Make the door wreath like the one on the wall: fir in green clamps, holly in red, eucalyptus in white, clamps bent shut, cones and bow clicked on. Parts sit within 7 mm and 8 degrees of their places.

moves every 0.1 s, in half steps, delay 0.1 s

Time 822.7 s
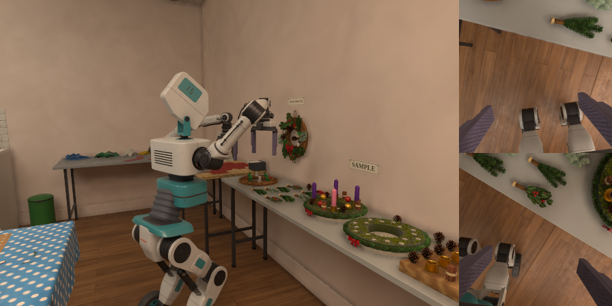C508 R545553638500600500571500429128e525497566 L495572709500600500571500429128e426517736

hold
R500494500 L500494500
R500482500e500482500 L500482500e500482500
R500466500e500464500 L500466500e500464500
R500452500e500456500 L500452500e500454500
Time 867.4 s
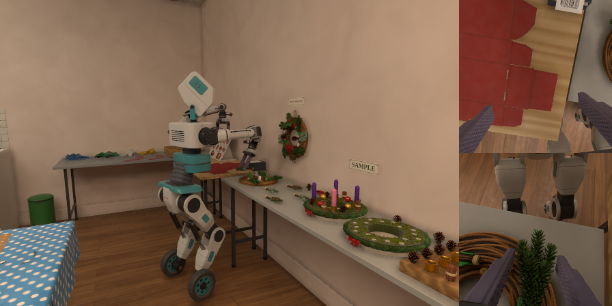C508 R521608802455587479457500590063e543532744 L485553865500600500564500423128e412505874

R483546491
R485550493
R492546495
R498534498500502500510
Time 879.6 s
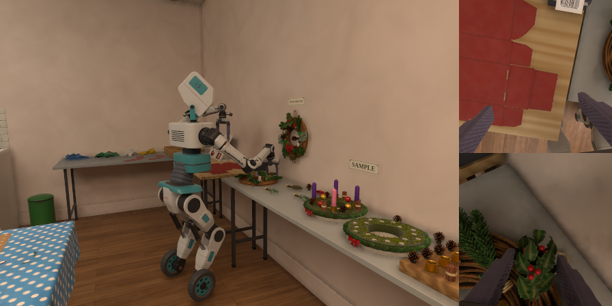C508 R583621811517586548594500466063e530585720 L485553865500600500564500423128e412505874

hold
hold
R500496498
R497482490502500496500
R493464478503500492500
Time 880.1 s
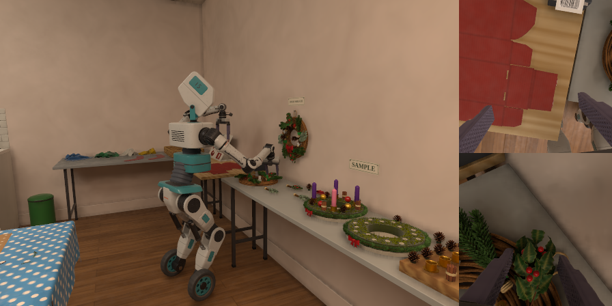C508 R583621811517586547594500466068e531585720 L485553865500600500564500423128e412505874

R483442455503496486500
R471428434501490480500
R456448409493476478500
R445478392483464481500
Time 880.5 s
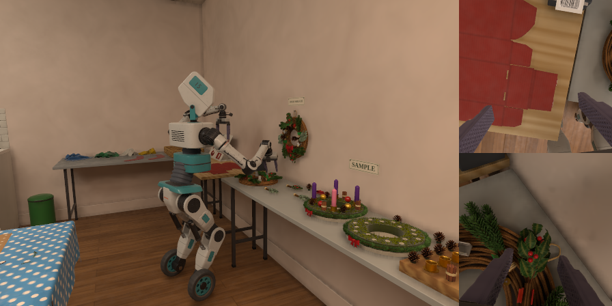C508 R581612804524584549594492468068e530586709 L485553866500600500564500423128e412505874

R440498382475452482500
R440502382471444480500
R452502387468434478500
R467502398466422476500
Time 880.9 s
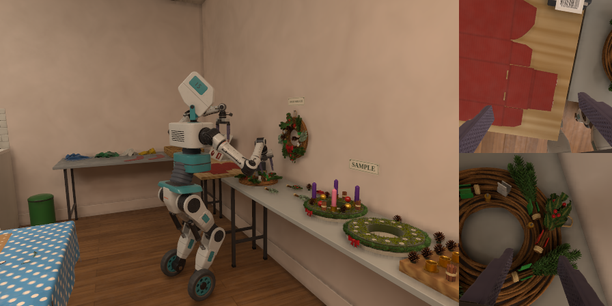C508 R567607778523587544596472504068e528580684 L485553865500600500564500423128e412505874

R486502417466414476500
R504502436468412478500
R517502451471412480500
R527502460471410480500
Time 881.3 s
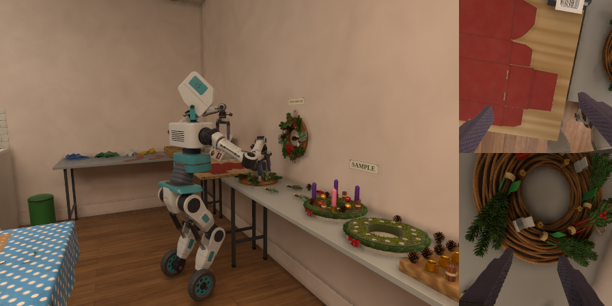C508 R564607759516593534568465565068e528566669 L485553865500600500564500423128e412505874

R536502469473410480500
R543500477473412480500
R545500481473414480500
R547500481473416482500
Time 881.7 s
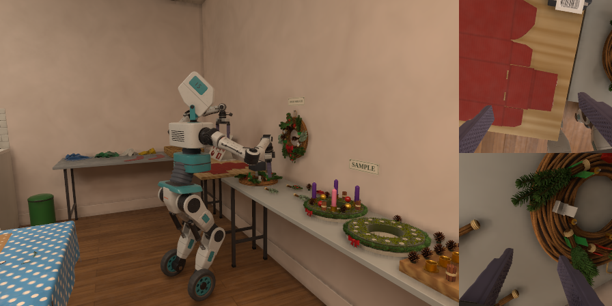C508 R571607752511597522507477597068e532562672 L485553865500600500564500423128e412505874

R547500481473416482500
R547500481475416482503
R549500481475416484500
R549500481473416484500
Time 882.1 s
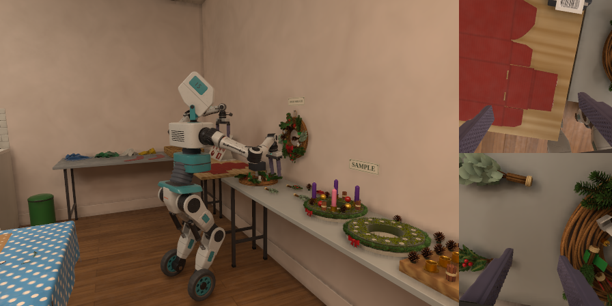C508 R581607748514599510445499584068e536560678 L485553865500600500564500423128e412505874

R547498483473414486500
R547498483473414486500
R549498483473412486500
R551500483473412486500
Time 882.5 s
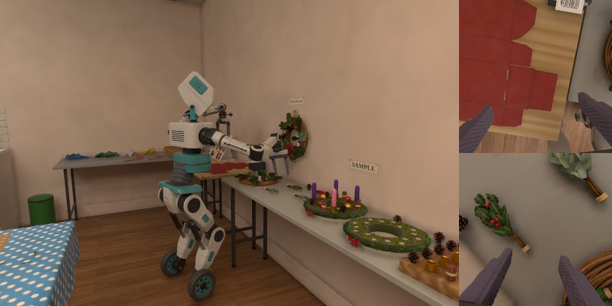C508 R592607744521598501407520532071e539558681 L485553865500600500564500423128e412505874

R549508481473414488500
R547516477475420490500
R532526476483446493500
R518532477492476497500
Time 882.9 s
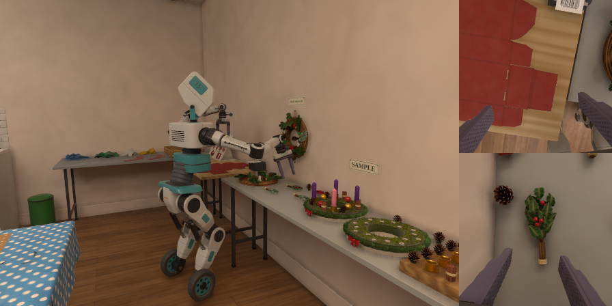C508 R602609740530595498410528466071e539555680 L485553865500600500564500423128e412505874

R507522485498492498500
hold
R500500500500500500500
hold
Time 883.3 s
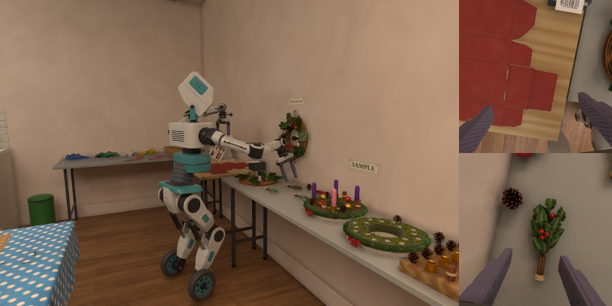C508 R605613736532595499415528455071e538555677 L485553865500600500564500423128e412505874

R502502498498500502500
R507514485497500508500
R514532473493502517500
R521548460490502527500
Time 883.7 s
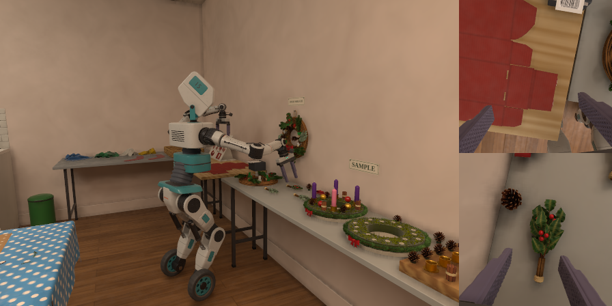C508 R606615735529596497414525455071e538556679 L485553865500600500564500423128e412505874

R525556454486500533500
R521546458490500525500
R514530467493500515496
R509514479
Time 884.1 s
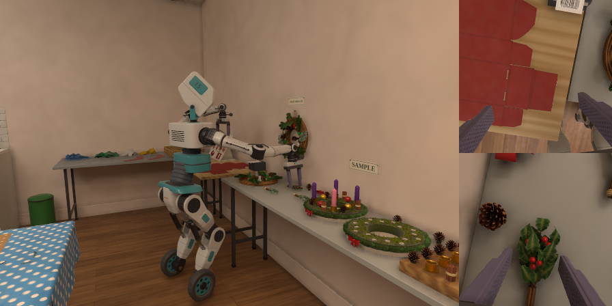C508 R610625726509599490411503454071e542558690 L485553866500600500564500423128e412505874

hold
R502498500500500498496
hold
R500500500500500500496
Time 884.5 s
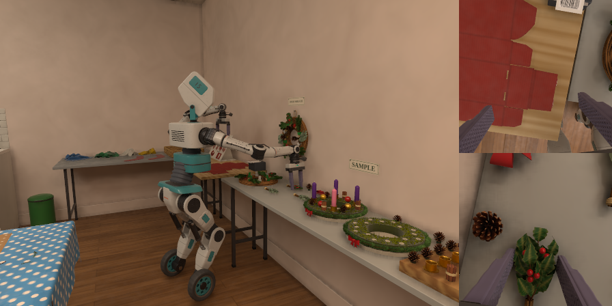C508 R611627724506599488411500454063e543558692 L485553865500600500564500423128e412505874

hold
hold
R500496500500500498500
R502478500504500494500
R502456500507500485500
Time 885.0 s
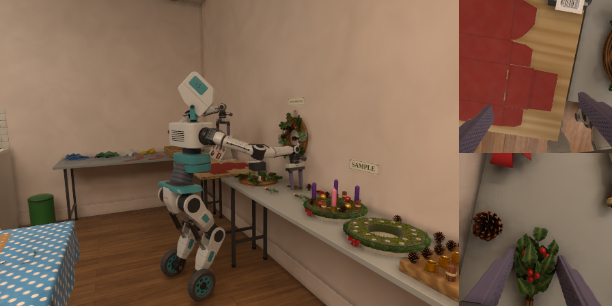C508 R611627724507599488411501454063e543558692 L485553865500600500564500423128e412505874

R498420500510500475500
R486396501514502469500
R447412510512504477500
R407448520507504489500
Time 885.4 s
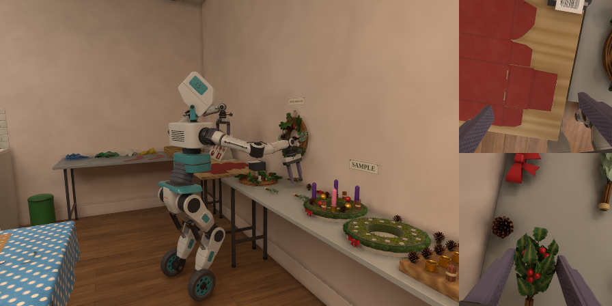C508 R610611724524597495413520455063e538552677 L485553865500600500564500423128e413505874

R384478532502510502500
R375496545501518510500
R378502556501524514500
R382504566501530516500
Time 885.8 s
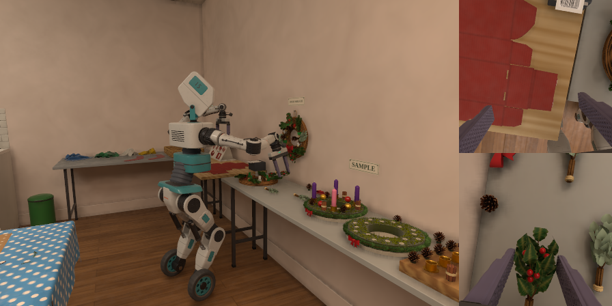C508 R588604730528596496410524463063e534547667 L485553865500600500564500423128e413505874

R387502576501534516500
R391502582501538516500e533536578
R393502583501540516500e536510584
R394500585501540514500e536490586
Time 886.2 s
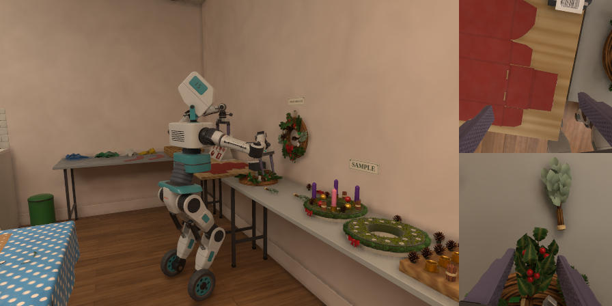C508 R563604746516598492402514487063e539555680 L485553865500600500564500423128e413505874

R396500587501540512500e532482590
R398500585499540514500e528474592
R399504583499538514500e522466593
R405512579499536510500e516464587
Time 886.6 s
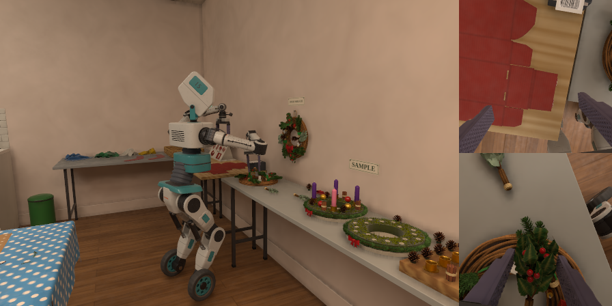C508 R543604762505599489401507513063e546551699 L485553865500600500564500423128e413505874

R430520557500524506500e508470562
R458524533500512504500
R481516513
hold
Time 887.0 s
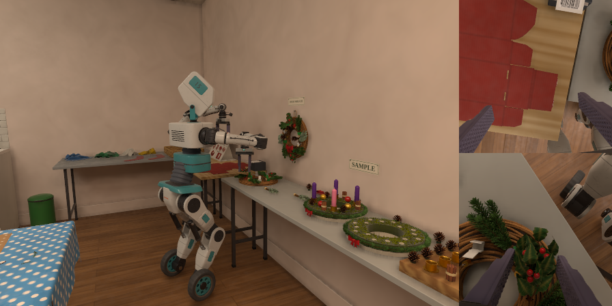C508 R525608777496599487406501534063e548546714 L485553866500600500564500423128e412505874

hold
hold
R495516490
R493532480
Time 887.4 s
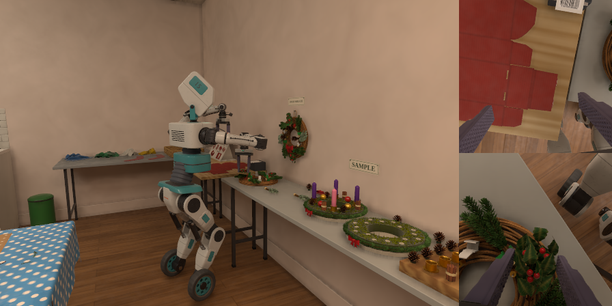C508 R524609777496599487406500534063e548546714 L485553865500600500564500423128e412505874

R493546478
R495550484
R495544492
R498532496500498500510
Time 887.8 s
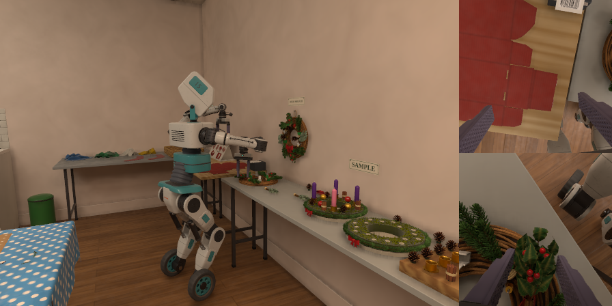C508 R522618773496599487406500534063e548550711 L485553865500600500564500423128e412505874

R500518500500498500504
hold
hold
R500496500
